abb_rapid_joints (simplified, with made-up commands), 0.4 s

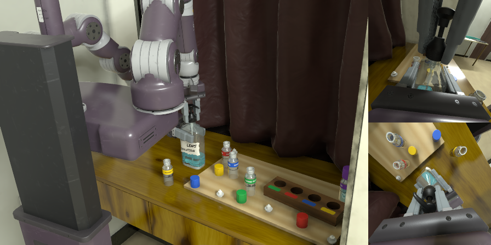R joints -16 42 15 109 -2 13 -30, 403 -94 190, 0 -1 -100, -74 67 0, 30. L joints -12 80 45 35 -93 -82 -159, 399 -111 127, -21 -97 -15, -98 21 1, 56. Torso joints 832. Base. Camera -734 -704 770, 79 44 -42, 46 -88 -6
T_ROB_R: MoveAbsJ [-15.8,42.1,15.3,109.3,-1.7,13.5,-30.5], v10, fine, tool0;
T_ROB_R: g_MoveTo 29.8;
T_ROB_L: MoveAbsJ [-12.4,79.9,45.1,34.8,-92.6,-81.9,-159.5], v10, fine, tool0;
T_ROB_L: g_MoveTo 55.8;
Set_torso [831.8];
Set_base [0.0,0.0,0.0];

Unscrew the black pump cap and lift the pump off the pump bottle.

T_ROB_R: MoveAbsJ [-15.9,41.7,16.0,108.9,-1.5,13.7,-79.2], v10, fine, tool0;
T_ROB_R: g_MoveTo 23.9;
T_ROB_L: MoveAbsJ [-12.3,80.0,45.1,34.8,-92.7,-82.1,-159.8], v10, fine, tool0;
T_ROB_L: g_MoveTo 46.3;
